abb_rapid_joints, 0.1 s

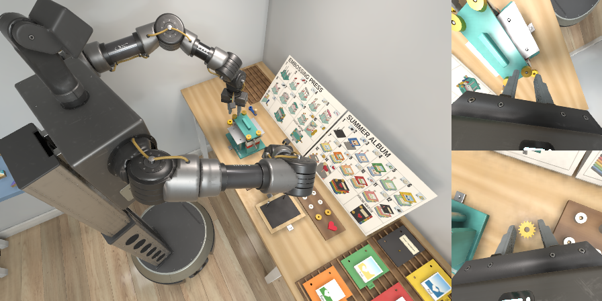R joints 73 38 -123 85 -18 -23 -67, 598 -292 17, 48 14 -87, 28 -96 0, 46. L joints 98 -15 -131 62 -53 26 -161, 575 -28 173, 0 0 -100, -44 90 0, 32. Torso joints 848. Base. Camera 30 -571 1027, 36 41 -84, 72 -70 -4
T_ROB_R: MoveAbsJ [73.5,38.5,-122.6,85.4,-18.5,-23.4,-67.3], vmax, fine, tool0;
T_ROB_R: g_MoveTo 45.7;
T_ROB_L: MoveAbsJ [97.9,-14.8,-131.4,62.2,-53.1,25.8,-160.9], vmax, fine, tool0;
T_ROB_L: g_MoveTo 31.7;
Set_torso [847.9];
Set_base [0.0,0.0,0.0];

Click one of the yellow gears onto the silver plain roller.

T_ROB_R: MoveAbsJ [73.6,38.5,-122.6,85.5,-18.6,-23.5,-67.3], vmax, fine, tool0;
T_ROB_R: g_MoveTo 5.7;
Set_base [-0.1,0.0,0.0];
